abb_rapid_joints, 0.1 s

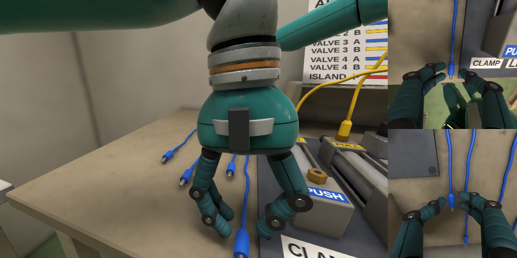R joints 94 76 -86 68 100 -70 -33, 588 -458 28, 7 -2 -100, 71 71 4, 24, tips 0 -21 146, 12 20 147, -12 20 146. L joints 101 11 -74 100 84 -89 153, 281 -146 38, -13 -4 -99, -70 -70 12, 24, tips 0 21 145, 12 -20 147, -12 -20 147. Torso joints 423. Base. Head -25 20. Camera 186 -39 196, 85 -40 -34, -42 -91 0
T_ROB_R: MoveAbsJ [93.8,76.0,-86.0,67.7,100.2,-69.8,-33.2], vmax, fine, tool0;
T_ROB_R: g_MoveTo 24.0;
T_ROB_R: Set_thumb [0.0,-21.0,145.5];
T_ROB_R: Set_index [11.5,20.2,146.9];
T_ROB_R: Set_middle [-11.5,20.0,146.3];
T_ROB_L: MoveAbsJ [101.2,10.9,-73.7,99.6,84.4,-88.8,153.3], vmax, fine, tool0;
T_ROB_L: g_MoveTo 24.5;
T_ROB_L: Set_thumb [0.0,21.3,145.3];
T_ROB_L: Set_index [11.5,-20.3,146.7];
T_ROB_L: Set_middle [-11.5,-20.2,146.6];
Set_torso [422.5];
Set_base [0.0,0.0,0.0];
Set_head [-24.9,19.9];

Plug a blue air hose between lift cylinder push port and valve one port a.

T_ROB_R: MoveAbsJ [94.5,75.5,-88.9,67.2,101.5,-67.8,-33.5], vmax, fine, tool0;
T_ROB_R: g_MoveTo 24.1;
T_ROB_R: Set_thumb [0.0,-20.9,145.5];
T_ROB_R: Set_index [11.5,20.1,146.9];
T_ROB_R: Set_middle [-11.5,19.9,146.4];
T_ROB_L: MoveAbsJ [98.9,11.9,-73.8,99.4,84.0,-86.8,151.2], vmax, fine, tool0;
T_ROB_L: Set_index [11.5,-20.4,146.4];
T_ROB_L: Set_middle [-11.5,-20.1,146.6];
